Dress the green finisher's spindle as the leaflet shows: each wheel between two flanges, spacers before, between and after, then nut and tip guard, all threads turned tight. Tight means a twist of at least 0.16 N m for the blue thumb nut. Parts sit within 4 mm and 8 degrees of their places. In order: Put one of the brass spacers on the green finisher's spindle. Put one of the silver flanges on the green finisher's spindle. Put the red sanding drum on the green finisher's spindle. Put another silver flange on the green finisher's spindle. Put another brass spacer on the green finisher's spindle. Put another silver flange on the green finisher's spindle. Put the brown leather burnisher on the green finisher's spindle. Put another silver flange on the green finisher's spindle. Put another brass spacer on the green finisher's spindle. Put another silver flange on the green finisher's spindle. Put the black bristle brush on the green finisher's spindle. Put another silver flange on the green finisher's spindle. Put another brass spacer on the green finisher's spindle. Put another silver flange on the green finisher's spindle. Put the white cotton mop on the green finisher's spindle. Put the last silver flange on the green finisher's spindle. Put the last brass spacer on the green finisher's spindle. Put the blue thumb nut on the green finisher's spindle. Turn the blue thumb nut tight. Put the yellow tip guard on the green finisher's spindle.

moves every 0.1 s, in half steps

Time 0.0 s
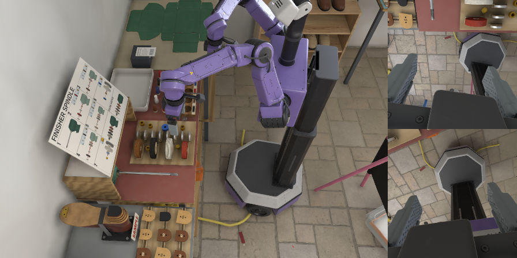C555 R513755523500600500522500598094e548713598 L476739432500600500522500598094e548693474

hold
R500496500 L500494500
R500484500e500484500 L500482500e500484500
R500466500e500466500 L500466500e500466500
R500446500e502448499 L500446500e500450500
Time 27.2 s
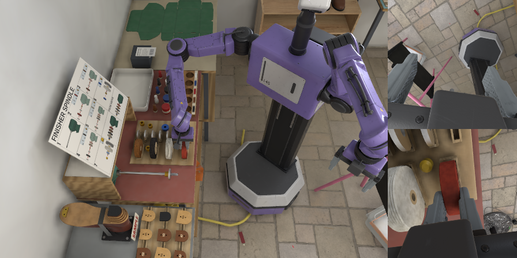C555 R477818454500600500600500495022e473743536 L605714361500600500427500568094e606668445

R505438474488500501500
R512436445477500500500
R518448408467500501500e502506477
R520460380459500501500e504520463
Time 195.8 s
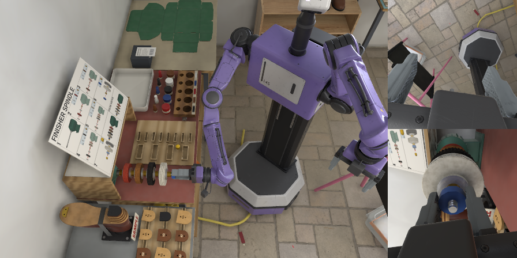C555 R465810415400500504500598520036e509767484 L605714361500600500427500568094e606669445

R500500500407500503500
R500500500376500503500
R500500500366500504500
R500500500364500503500e502520514
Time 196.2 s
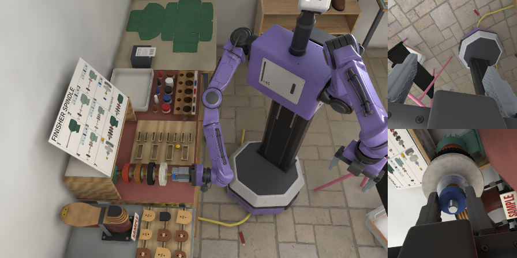C555 R465810415400499505498594466036e510768484 L605714361500600500427500568094e606669445

R501500502364500503500
R501500502364500503500
R501500502364498505500
R501500502362498505500
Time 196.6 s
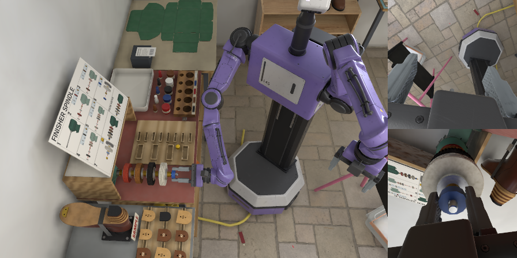C555 R465810415400500505495546412036e510771486 L605715361501600500427500568094e606668445

R501500502362498505500
R501500502362498505500
R501500502364498505500
R501500502364498505500e501518512
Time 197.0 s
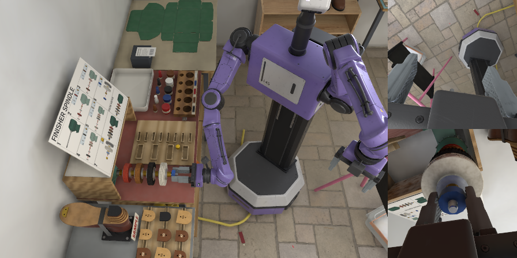C555 R465810415400500505495474404036e511773487 L605715361501600500427500568094e606668445

R501500502362498505500
R501500502362500505500
R501500502362500505500
R501500502371500505500
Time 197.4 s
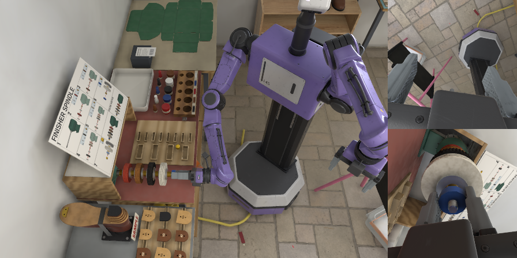C555 R465810415400500505497415447036e512775488 L605715361500600500427500568094e606669445

R501500502405500504500
R501500502444500501500
hold
hold
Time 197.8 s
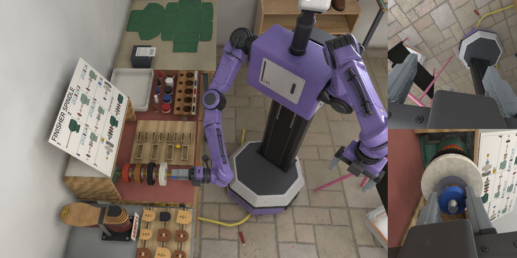C555 R465810415400500505499401486036e512776489 L605715361500600500427500568094e606669445

hold
hold
R501500504543500498510
R501500504584500497500e496498501
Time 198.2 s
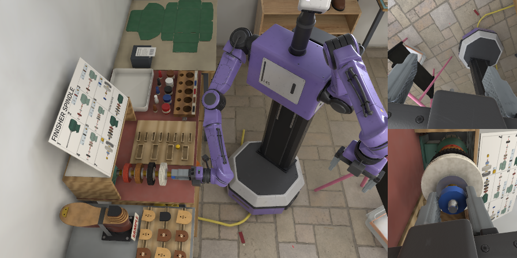C555 R465810415400500505499401484038e512776489 L605715361500600500427500568094e606669445

R501500502619500496500
R500500500631500494500
R500500500636500495500
R500500500636500495500
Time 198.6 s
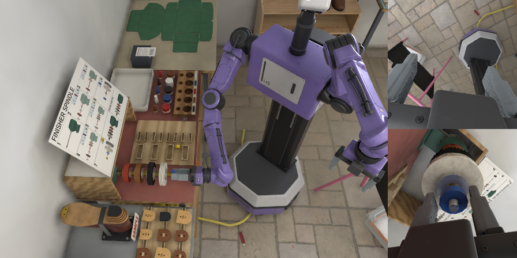C555 R465810415400500505496440420046e511775488 L605714361500600500427500568094e606669445

R500500500638500495500
R500500500638500495500e496490495
R500500500638500495500
R500500500636500495500
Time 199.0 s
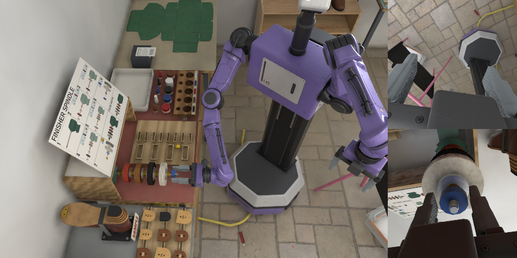C555 R465811415400500505495510401046e510773487 L605714362500600500427500568094e606669445

R500498500636500495500
R500500500636500495500
R500500500638500495500
R500500500638500495500e496488495
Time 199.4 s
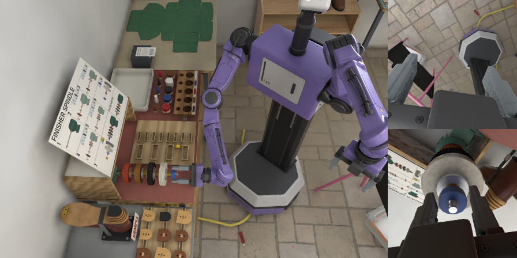C555 R465811415400500504497575434046e510770485 L605714361500600500427500568094e606669445

R501500502638500495500
R500500500635500493500
R500500500636500495500
R500500500623500495482
